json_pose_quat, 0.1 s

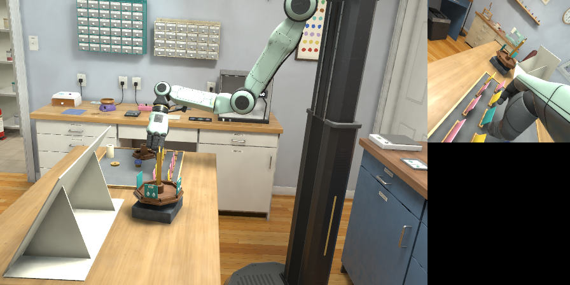R 576 -80 84, 8 -1 -100, 18 98 1, 29, tips 19 23 149, 20 89 150, 8 52 89, -13 49 80. Base. Camera 639 1330 601, -19 -93 -31, -98 18 6
{"arm": {"position": [0.576, -0.080, 0.084], "rotation": [0.038, 0.090, 0.995, -0.001], "gripper": 0.029, "thumb": [0.019, 0.023, 0.149], "index": [0.020, 0.089, 0.150], "middle": [0.008, 0.052, 0.089], "ring": [-0.013, 0.049, 0.080]}, "base": [0.000, 0.000, 0.000]}

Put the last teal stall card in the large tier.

{"arm": {"position": [0.576, -0.079, 0.075], "thumb": [0.019, 0.022, 0.149]}}
